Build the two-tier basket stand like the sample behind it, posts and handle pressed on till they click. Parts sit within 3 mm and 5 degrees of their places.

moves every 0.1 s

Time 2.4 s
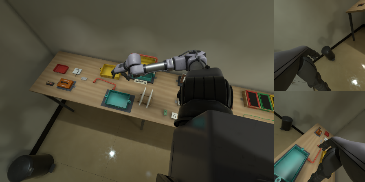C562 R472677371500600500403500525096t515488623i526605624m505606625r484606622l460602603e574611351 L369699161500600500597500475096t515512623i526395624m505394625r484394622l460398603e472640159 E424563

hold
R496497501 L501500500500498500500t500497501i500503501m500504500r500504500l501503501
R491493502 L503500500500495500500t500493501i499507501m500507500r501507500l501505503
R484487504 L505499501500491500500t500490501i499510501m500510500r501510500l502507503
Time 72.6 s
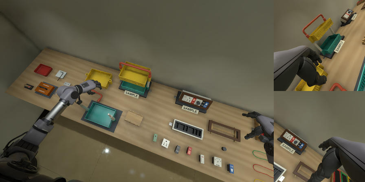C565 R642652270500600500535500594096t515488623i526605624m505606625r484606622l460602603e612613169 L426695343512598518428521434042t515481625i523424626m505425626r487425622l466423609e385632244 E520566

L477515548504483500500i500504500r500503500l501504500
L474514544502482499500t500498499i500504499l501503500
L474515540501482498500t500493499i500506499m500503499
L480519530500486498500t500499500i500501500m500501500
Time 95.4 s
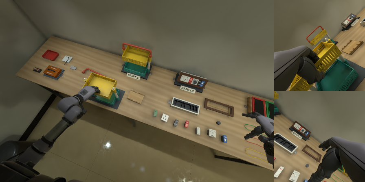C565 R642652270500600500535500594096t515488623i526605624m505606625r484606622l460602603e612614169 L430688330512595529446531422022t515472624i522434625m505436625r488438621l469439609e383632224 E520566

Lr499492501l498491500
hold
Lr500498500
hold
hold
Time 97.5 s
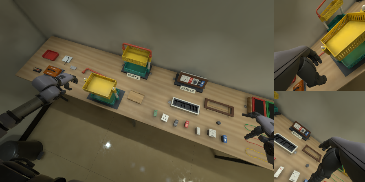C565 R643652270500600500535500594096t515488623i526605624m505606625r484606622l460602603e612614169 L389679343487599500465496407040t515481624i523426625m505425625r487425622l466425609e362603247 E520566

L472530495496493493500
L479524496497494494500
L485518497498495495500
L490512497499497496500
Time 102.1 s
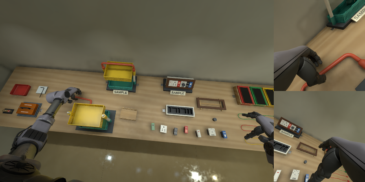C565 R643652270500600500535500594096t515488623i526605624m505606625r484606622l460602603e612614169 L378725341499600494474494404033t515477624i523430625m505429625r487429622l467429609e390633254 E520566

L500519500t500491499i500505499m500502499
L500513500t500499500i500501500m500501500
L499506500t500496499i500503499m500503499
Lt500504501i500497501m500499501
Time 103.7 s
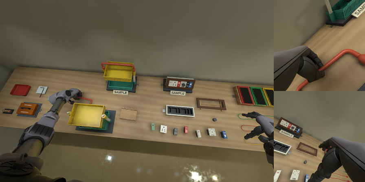C565 R642652271500600500535500594096t515488623i526605624m505606625r484606622l460602603e612614169 L378730341499600495473495404011t515467625i521441626m505442625r489445622l470443609e394634258 E520566

Lt502477492i499511497
Lr500503499
L500500496m500506498r500504498
L500493496
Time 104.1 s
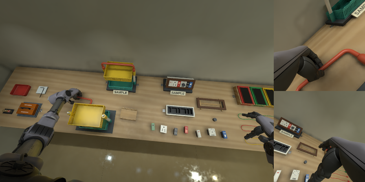C565 R642652270500600500535500594096t515488623i526605624m505606625r484606622l460602603e612614169 L378729341499600494474494404008t515465624i521441626m505442625r488444622l471447609e394634258 E520566

L500485498
L499477501
L499478501
L500483500
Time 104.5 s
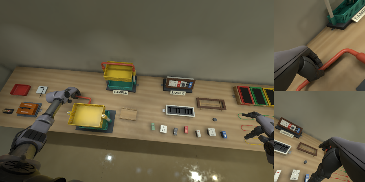C565 R642652270500600500535500594096t515488623i526605624m505606625r484606622l460602603e612614169 L378722341498600494474494404008t515465624i521441626m505442625r489445622l471447609e388632252 E520566

L501490500
hold
hold
hold
hold
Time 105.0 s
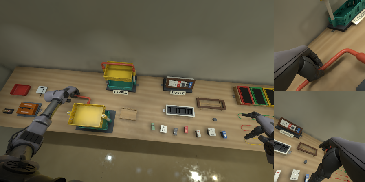C565 R643652270500600500535500594096t515488623i526605624m505606625r484606622l460602603e612614169 L378719341499600494474494404008t515465624i521441626m505442625r489445622l471447609e386631251 E520566

hold
L500491500499500500500
L501481500498500500500
L502470500496499501500
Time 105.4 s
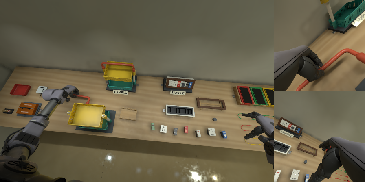C565 R642652270500600500535500594096t515488623i526605624m505606625r484606622l460602603e612614169 L379714341498600492474492404008t515465624i521441626m505442625r489445622l471447609e383629250 E520566

L506464500495497502500
L511459497496496503500t502480493m500507497r500502499
L515459494497496504500
L520462492500496506500
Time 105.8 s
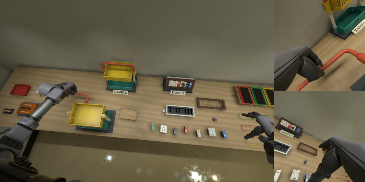C565 R642652270500600500535500594096t515488623i526605624m505606625r484606622l460602603e612614169 L383697339493599487480486403008t515465624i521441626m505442625r488445622l471447609e374621245 E520566

L524465492504495507500
L527467491508495506500
L530466490511495504500
L531466489514495502500
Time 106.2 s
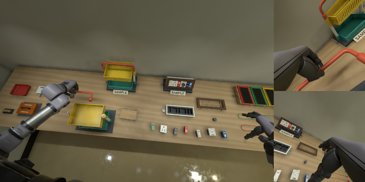C565 R642652270500600500535500594096t515488623i526605624m505606625r484606622l460602603e612614169 L395683335486599499488497401008t515465624i521441626m505442625r488445622l471447609e368615239 E520566

L531465488516495501500
L531463486517496499500
L530462484518496498500
L526464484516496496500
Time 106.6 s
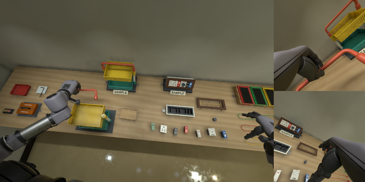C565 R642652270500600500535500594096t515488623i526605624m505606625r484606622l460602603e612614169 L407667330486596523494522403008t515465624i521441626m505442625r488445622l471447609e364610232 E520566

L525466483515497495500
L521471485513498494500
L518477487511499494500
L512484491507500495500
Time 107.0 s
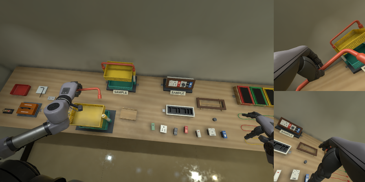C565 R643652270500600500535500594096t515488623i526605624m505606625r484606622l460602603e612614169 L416655324493592539499539408008t515465624i521441626m505442625r488445622l471447609e360602230 E520566

L509490494504500497500
L504495498502500498500
hold
hold
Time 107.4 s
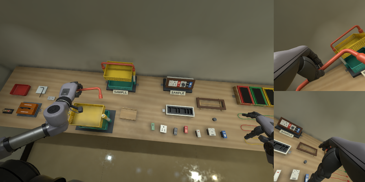C565 R642652270500600500535500594096t515488623i526605624m505606625r484606622l460602603e612614169 L418653323495591542500542409008t515465624i521441626m505442625r488445622l471447609e359599230 E520566

L500500500
Li499512495m500508496
hold
B499500500
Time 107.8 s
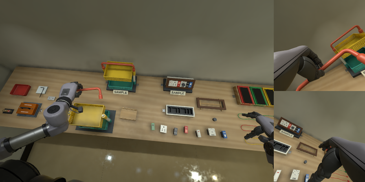C565 R642652270500600500535500594096t515488623i526605624m505606625r484606622l460602603e612614169 L418653323495591542500542409008t515465625i521442626m505443625r489445622l471447609e359600230 E520566

B494501497
L500500500 B483504491
B471508484
B459512478
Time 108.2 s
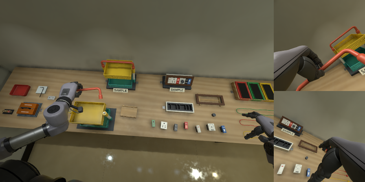C565 R643652270500600500535500594096t515488623i526605624m505606625r484606622l460602603e613614172 L418653323495591541500541409008t515465625i521442626m505443625r489445622l471447609e360600231 E520566

Li499510496 B450514473
B442516468
B438518466
B437519465
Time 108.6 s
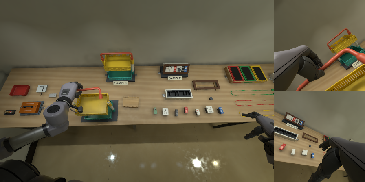C565 R643652270500600500535500594096t515488623i526605624m505606625r484606622l460602603e614614173 L418653323495591541500541409008t515465625i521441625m505443625r489445622l471447609e360600231 E520566

B436519465
B439518466
B443516469
B452514474
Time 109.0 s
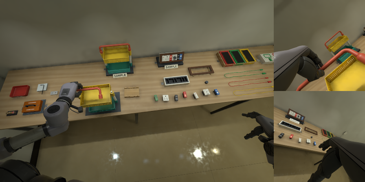C565 R642652270500600500535500594096t515488623i526605624m505606625r484606622l460602603e614613173 L418653323495591541500541409008t515465625i521441625m505443625r489445622l471447609e360600231 E520566

B461511479
B473508485
B484504491
hold
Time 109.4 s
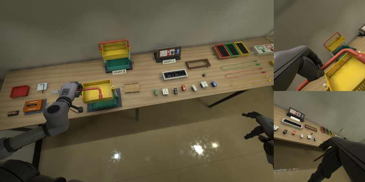C565 R642652270500600500535500594096t515488623i526605624m505606625r484606622l460602603e612613169 L418653323495591541500541409008t515465625i521441625m505443625r489445622l471447609e359600230 E520566

hold
hold
hold
hold
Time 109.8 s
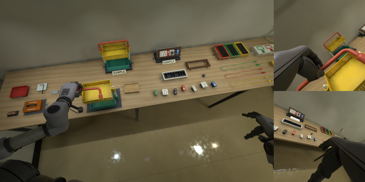C565 R642652270500600500535500594096t515488623i526605624m505606625r484606622l460602603e612614169 L418653323495591541500542409008t515465625i521441625m505443625r489445622l471447609e359600230 E520566

hold
L502501498501501499500
L505502496503501498500
L510503494505501497500
L514504492506501496500
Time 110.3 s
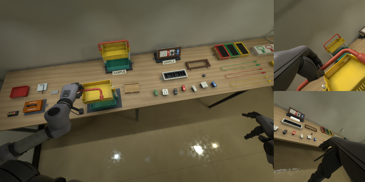C565 R642652270500600500535500594096t515488623i526605624m505606625r484606622l460602603e612614169 L420654322498589545500545411008t515465625i521441625m505443625r489445622l471447609e363609222 E520566

L517505490508501496500
L518505489510499497500
L521506489510498499500
L521506490508497502500
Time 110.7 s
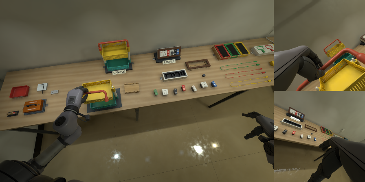C565 R643652270500600500535500594096t515488623i526605624m505606625r484606622l460602603e612614169 L428655318501583556503556417008t515465625i521441625m505443625r489445622l471447609e384627203 E520566

L517505491507496504500
L514504492505496504500
L511503494503497504500
L508501497501499503500i499510497m500508496
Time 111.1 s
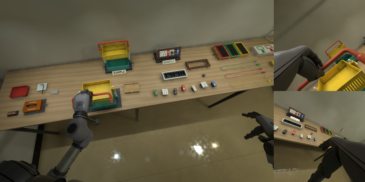C565 R643652270500600500535500594096t515488623i526605624m505606625r484606622l460602603e612614169 L434657315492578562503562422008t515465625i521441625m505443625r489445622l471447609e405637192 E520566

hold
L500500500500500500500
hold
hold
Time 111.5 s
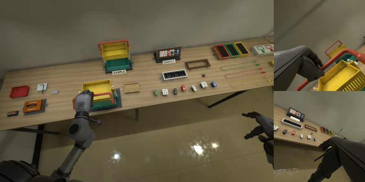C565 R642652270500600500535500594096t515488623i526605624m505606625r484606622l460602603e612614169 L435657315491578562503563422008t515465625i521441626m505443625r489445622l471447609e407637192 E520566

hold
hold
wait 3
L499498503503500501500
L499495507506500503500
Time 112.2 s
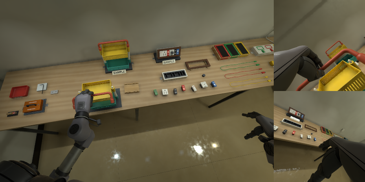C565 R643652270500600500535500594096t515488623i526605624m505606625r484606622l460602603e612614169 L434657316490576564502565424008t515465625i521441626m505443625r489445622l471447609e406637192 E520566

L499492513510500505500
L499490516513500505500
L499491517515500505500
L500492516517500505500
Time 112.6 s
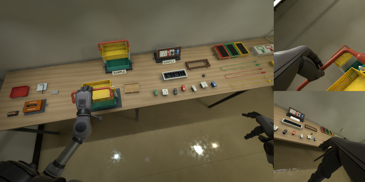C565 R642652270500600500535500594096t515488623i526605624m505606625r484606622l460602603e612614169 L434652323485561578497578438008t515465625i521441626m505443625r489445622l471447609e399637200 E520566

L500494513519500504500
L500497511519500502500m500509495
L499500510519500501500
L499502509520500501500
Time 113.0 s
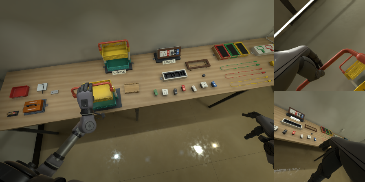C565 R642652270500600500535500594096t515488623i526605624m505606625r484606622l460602603e612614169 L433650328482536591495592462008t515465625i521441626m505443624r489445621l471447609e396638208 E520566

L498504509520500501500
L497505509519501502500
L497507509518501502500
L496508508517501503500
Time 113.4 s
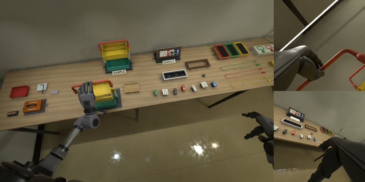C565 R642652270500600500535500594096t515488623i526605624m505606625r484606622l460602603e612614169 L432652332483509598492599489008t515465625i521441626m505443624r489445621l471447609e399642217 E520566

L497511507513501502500
L498513505510501502500
L500514503505501501500
L501513501
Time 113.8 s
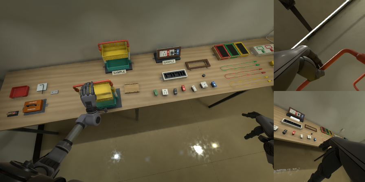C565 R642652270500600500535500594096t515488623i526605624m505606625r484606622l460602603e612614169 L432657333484496599489599502008t515465625i521441626m505443624r489445621l471447609e403645224 E520566

L500509500500500500500
hold
hold
L500499500
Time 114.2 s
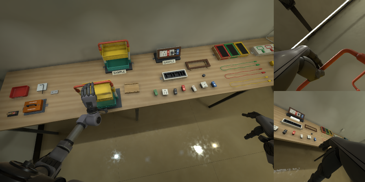C565 R642652270500600500535500594096t515488623i526605624m505606625r484606622l460602603e612614169 L432658333484496599489599502008t515465625i521441626m505443624r489445621l471447609e404645225 E520566

hold
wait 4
L499503500499501501500
L499506499498501501500
L499507499
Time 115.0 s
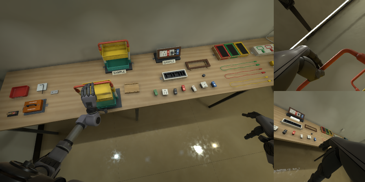C565 R642652270500600500535500594096t515488623i526605624m505606625r484606622l460602603e612614169 L432659333485497599488599501008t515465625i521441626m505443624r489445621l471447609e404645224 E520566

L500507499
L500507500
L500507500
L500508500500501500500
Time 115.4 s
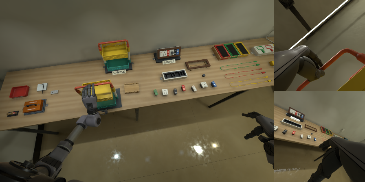C565 R642652270500600500535500594096t515488623i526605624m505606625r484606622l460602603e612614169 L432662333485498599488599500008t515465625i521441626m505443624r489445621l471447609e405646225 E520566

L500508500
L500505500t501480493r500501500
hold
hold
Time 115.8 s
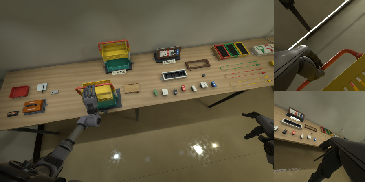C565 R642652270500600500535500594096t515488623i526605624m505606625r484606622l460602603e612614169 L432664333486498599488599501008t515465625i521441626m505443624r489445622l471447609e406646226 E520566

L500500500
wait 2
Lt501489497i500505498m500504498
Lt501500500i500501500m500501500r500501500
Lt500501500i500499500m500499500r500499500l500499500
Li500499500
Lt500500499i500499500m500499500r500498500l500498500
Li500498500m500498500r500498500l500498500
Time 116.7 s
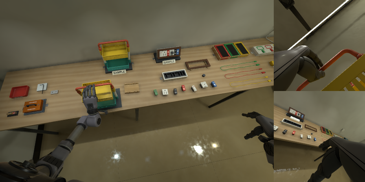C565 R642652270500600500535500594096t515488623i526605624m505606625r484606622l460602603e612614169 L432664333486498599488599500012t516468625i522440626m505442625r488444622l470445609e406646226 E520566

Lt500504500i500495500m500495500r499494500l499495500
Lt499508499i501493499m500491500r499490500l498488500
Lt499509500i501491500m500489501r499490500
Li501493500r499490500l498491500
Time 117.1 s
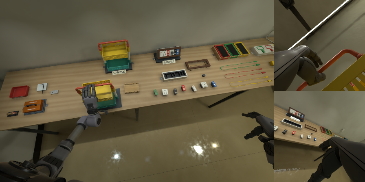C565 R642652270500600500535500594096t515488623i526605624m505606625r484606622l460602603e612614169 L432664333486498599488599500027t515475624i522433625m505433625r488435622l468436609e406646226 E520566

Lt500503500l498493500
Lm500499500
hold
hold
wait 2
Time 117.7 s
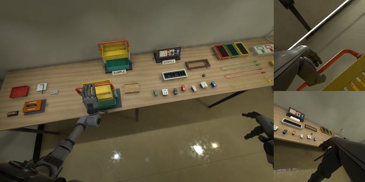C565 R642652270500600500535500594096t515488623i526605624m505606625r484606622l460602603e612614169 L432664333486498599488599500033t515477624i523429626m505429625r487429622l467429609e406646226 E520566

L501501492t500503500i500497500m500497500r500497500l499497500
L502501483t500501500i500499500m500498500r500499500l500498500
L503500474499499500500t500504500i500496500m500495500r500496500l499496500
L502495473499497499500t500507500i501494500m500493500r499494500l499494500
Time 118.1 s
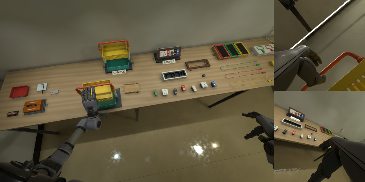C565 R642652270500600500535500594096t515488623i526605624m505606625r484606622l460602603e612614169 L432665328486498599488599500037t515479624i523427626m505427625r487427622l466427609e405645220 E520566

L497487483497493497500l499494500
L491480496493489496500
L488475503490487494500
L488476504488488493500r500499500
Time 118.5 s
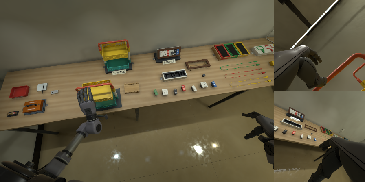C565 R642652270500600500535500594096t515488623i526605624m505606625r484606622l460602603e612614169 L430659323474507596493599491049t515485624i523421626m505421625r486421622l465421609e404643212 E520566

L489477503486489493500
L491479503485492493500
L493481502484495492500
L496484501483497492500
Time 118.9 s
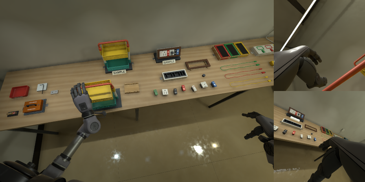C565 R642652270500600500535500594096t515488623i526605624m505606625r484606622l460602603e612614169 L425650324464530588506595470050t515486624i523421626m505420625r486420622l465420609e403641206 E520566

L498487500483500493500
L500491500483502494500
L500495501483503494500
L500498502483503494500
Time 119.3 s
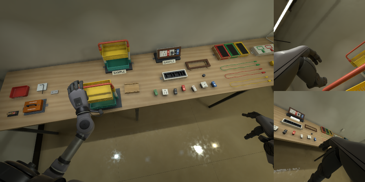C565 R642652270500600500535500594096t515488623i526605624m505606625r484606622l460602603e612614169 L424647324470558576516582444050t515486624i523421626m505420625r486420622l465420609e404641202 E520566

L500502504484503494500
L500505507484504494500
L500507510484503494500
L499509512484502494500
